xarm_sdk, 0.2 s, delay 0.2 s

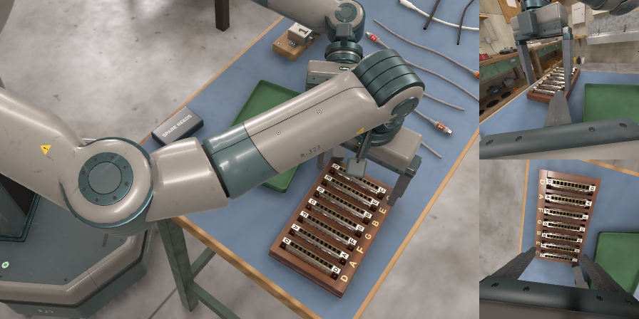R 791 -243 51, 7 12 -99, -87 49 -1, 118. L 763 -184 38, -4 -95 -31, -100 4 -1, 0. Camera 627 -688 745, -4 56 -83, 100 7 0
right.set_servo_cartesian([791.2, -243.2, 50.9, -179.6, 8.0, -119.1])
right.set_gripper_position(784)
left.set_servo_cartesian([763.0, -184.0, 38.1, -179.1, -71.6, -93.4])
left.set_gripper_position(0)

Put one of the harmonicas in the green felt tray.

right.set_servo_cartesian([793.0, -240.4, 40.2, -179.5, 8.0, -119.1])
left.set_servo_cartesian([763.4, -183.6, 33.6, -179.3, -71.2, -93.1])
left.set_gripper_position(2)
